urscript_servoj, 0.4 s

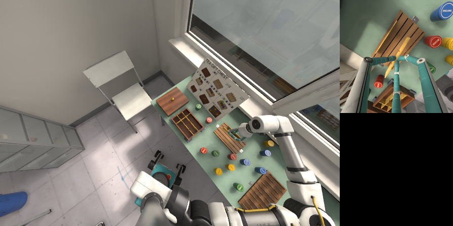R joints 128 58 -107 93 -79 91 50, 597 -290 101, 0 0 -100, -96 29 0, 0, tips 0 -7 198, 4 3 199, -4 3 198. Torso joints 161. Base. Camera 260 18 906, 31 18 -93, 49 -87 -1
servoj([2.2255, 1.0077, -1.8752, 1.6267, -1.3733, 1.5866, 0.8789])
rq_move(255)
set_thumb([0.000, -0.007, 0.198])
set_index([0.004, 0.003, 0.199])
set_middle([-0.004, 0.003, 0.198])
set_torso([0.161])
set_base([0.000, 0.000, 0.0000])

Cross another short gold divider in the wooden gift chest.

servoj([2.2198, 0.9042, -1.8507, 1.6903, -1.3448, 1.5697, 0.7050])
rq_move(200)
set_thumb([0.000, 0.017, 0.187])
set_index([-0.026, -0.015, 0.181])
set_middle([0.025, -0.014, 0.181])
set_base([0.000, 0.000, -0.0003])
